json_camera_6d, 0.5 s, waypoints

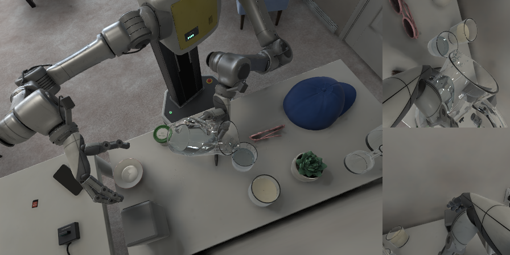R -171 107 559, 82 27 50, -5 91 -41, 104, tips 8 -16 129, 25 118 132, 6 119 132, -11 119 128. L 29 30 700, -76 64 -9, -45 -63 -63, 104, tips 10 5 133, 26 -113 133, 8 -117 134, -11 -121 127. Camera 773, -13 -42 -90
{"right": {"position": [-0.171, 0.107, 0.559], "rotation": [0.564, -0.316, -0.763, -0.049, 0.910, -0.413], "gripper": 0.104, "thumb": [0.008, -0.016, 0.129], "index": [0.025, 0.118, 0.132], "middle": [0.006, 0.119, 0.132], "ring": [-0.011, 0.119, 0.128]}, "left": {"position": [0.029, 0.030, 0.700], "rotation": [0.460, 0.440, -0.771, -0.453, -0.631, -0.630], "gripper": 0.104, "thumb": [0.010, 0.005, 0.133], "index": [0.026, -0.113, 0.133], "middle": [0.008, -0.117, 0.134], "ring": [-0.011, -0.121, 0.127]}}

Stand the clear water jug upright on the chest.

{"right": {"position": [-0.171, 0.107, 0.559], "rotation": [0.564, -0.317, -0.763, -0.049, 0.909, -0.413], "gripper": 0.104, "thumb": [0.008, -0.017, 0.129], "index": [0.024, 0.119, 0.132], "middle": [0.006, 0.118, 0.132], "ring": [-0.011, 0.119, 0.128]}, "left": {"position": [0.012, 0.107, 0.652], "rotation": [0.009, 0.236, -0.972, -0.722, -0.671, -0.169], "gripper": 0.090, "thumb": [0.010, -0.036, 0.132], "index": [0.024, -0.077, 0.136], "middle": [0.006, -0.089, 0.135], "ring": [-0.011, -0.113, 0.129]}}
